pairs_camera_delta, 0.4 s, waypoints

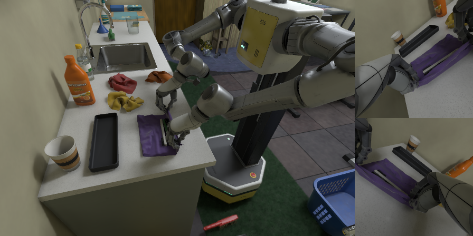R -48 -42 844, -3 77 63, -95 17 -25, 0, tips 18 46 132, 25 60 135, 7 60 134, -12 56 132. L 3 88 701, -4 73 68, 98 -9 15, 0, tips 18 -47 132, 25 -60 135, 6 -59 134, -11 -56 131. Base. Camera 1505, 3 -75 -66

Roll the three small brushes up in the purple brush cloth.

R: position x=-2 y=+1 z=+0 rotation rx=-0.1 ry=-0.5 rz=-0.2 thumb thumb_x=+0 thumb_y=+10 thumb_z=-4 index index_x=-2 index_y=-8 index_z=-3 middle middle_x=+0 middle_y=-2 middle_z=-2 ring ring_x=+0 ring_y=+1 ring_z=+0 | L: position x=-2 y=+0 z=-1 rotation rx=+0.0 ry=-0.3 rz=+0.8 grip=+1 thumb thumb_x=+0 thumb_y=-8 thumb_z=-4 index index_x=-2 index_y=+8 index_z=-3 middle middle_x=+0 middle_y=+2 middle_z=-1 ring ring_x=+0 ring_y=-2 ring_z=+0 | base forward=+0 left=+0 turn_left=+0.0
